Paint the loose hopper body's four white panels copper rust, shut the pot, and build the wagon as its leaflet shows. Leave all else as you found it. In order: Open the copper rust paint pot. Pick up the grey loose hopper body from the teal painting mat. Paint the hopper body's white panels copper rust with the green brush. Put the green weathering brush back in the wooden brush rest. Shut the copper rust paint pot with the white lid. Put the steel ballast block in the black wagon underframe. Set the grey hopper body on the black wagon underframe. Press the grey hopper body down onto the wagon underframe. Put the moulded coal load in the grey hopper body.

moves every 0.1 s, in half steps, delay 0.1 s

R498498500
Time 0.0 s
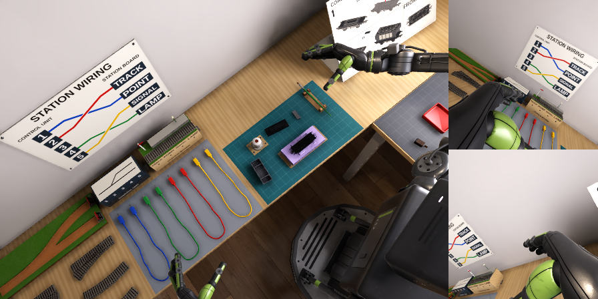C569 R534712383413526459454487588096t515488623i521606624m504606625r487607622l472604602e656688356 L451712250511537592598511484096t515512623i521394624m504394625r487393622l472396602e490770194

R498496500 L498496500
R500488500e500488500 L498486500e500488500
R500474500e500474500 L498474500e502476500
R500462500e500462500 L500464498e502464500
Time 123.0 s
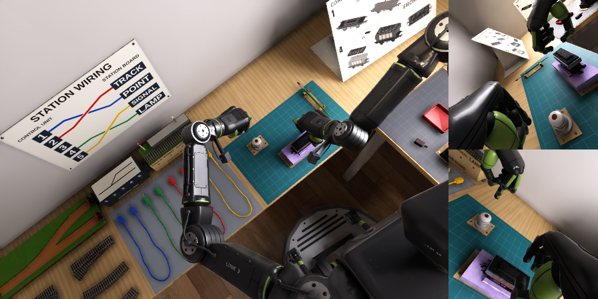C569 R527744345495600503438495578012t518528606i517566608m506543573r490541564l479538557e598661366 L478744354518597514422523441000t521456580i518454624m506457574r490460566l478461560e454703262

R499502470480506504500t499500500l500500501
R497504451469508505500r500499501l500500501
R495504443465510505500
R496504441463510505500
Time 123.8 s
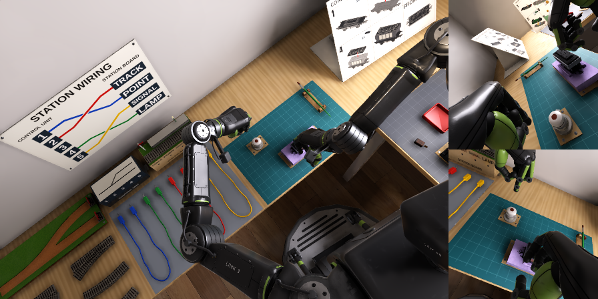C569 R525745326489593464446524581012t517528606i517566608m506543574r490540566l479539559e600669367 L478744354519597514422523441000t521456580i518454624m506457574r490460566l478461560e454703262

R495492447464512503500
R495486451466512503500
R495484449466512503500
R495484449464512503500
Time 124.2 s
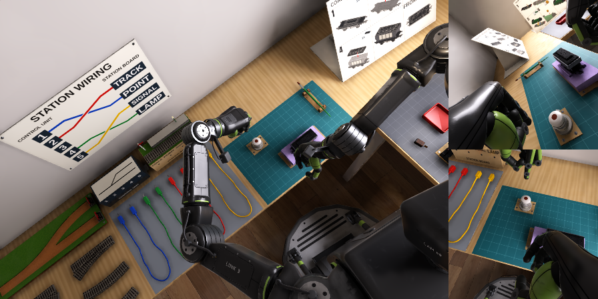C569 R523743314483580442453544576012t517528606i517566608m506543574r490540566l479539559e602674367 L478744354518597514422523441000t521456580i518454624m506457574r490460566l478461560e454703262

R495482451463512505500e508518499
R494480453466514503500
R494478455466514501500
R494474457464512501500
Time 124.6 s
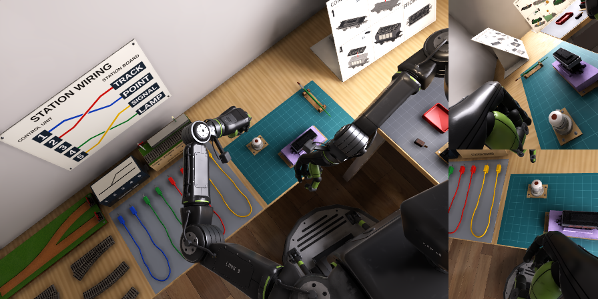C569 R521739303475562426459563566012t517528606i517566608m506543574r490540566l479539559e603678367 L478744354519597514422523441000t521456580i518454624m506457574r490460566l478461560e454703262

R494472461464512501500
R493470463464514501500
R493468465466512501500
R495466465466512501500
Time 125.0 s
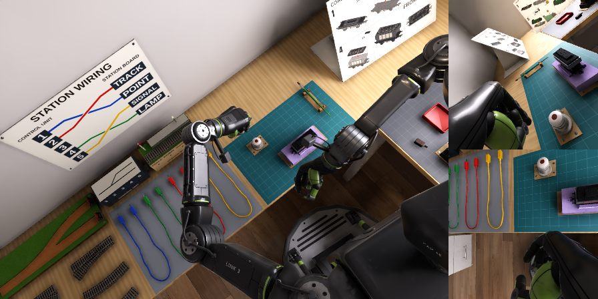C569 R519733294467540415465579551012t517528606i517566608m506543574r490540566l479539559e605683366 L478744354519597514422523441000t521456580i518454624m506457574r490460566l478461560e454703262

R495466467466514499500
R493464469464514499500
R492464473464512499500
R494462479464512497500e506512497
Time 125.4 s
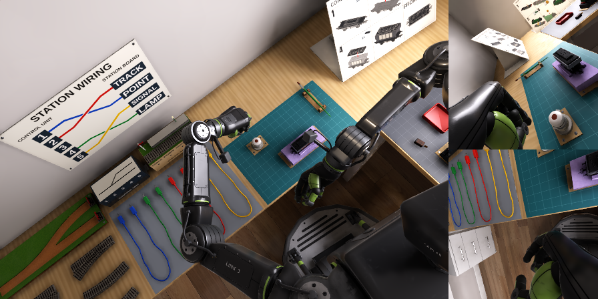C569 R517724286458518411470590532012t517528606i517566608m506543574r490540566l479539559e606688365 L478744354518597514422523441000t521456580i518454624m506457574r490460566l478461560e454703262

R494462481464512497500e504510496
R494460483464512497500
R493460485464512497500
R493458485466514497500
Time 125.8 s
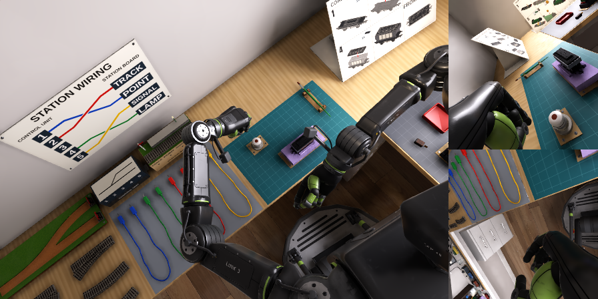C569 R515715283450495414475596509012t517528606i517566608m506543574r490540566l479539559e608691364 L478744354519597514422523441000t521456580i518454624m506457574r490460566l478461560e454703262

R493460487466514497500
R495460491464512497500
R494460495464510497500
R494460499464510497500
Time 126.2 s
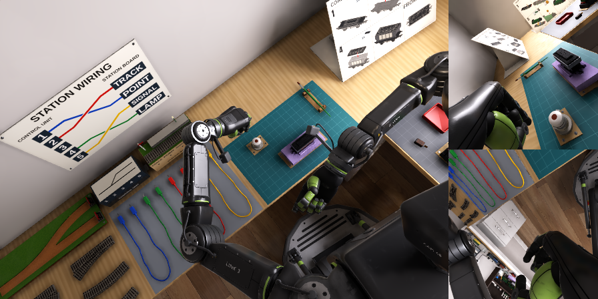C569 R513706281441475423478596486012t517528606i517566608m506543574r490540566l479539559e609695363 L478744354519597514422523441000t521456580i518454624m506457574r490460566l478461560e454703262

R494462501464512495500
R494462503464512495500
R493460505464510495500
R495462508464510495500
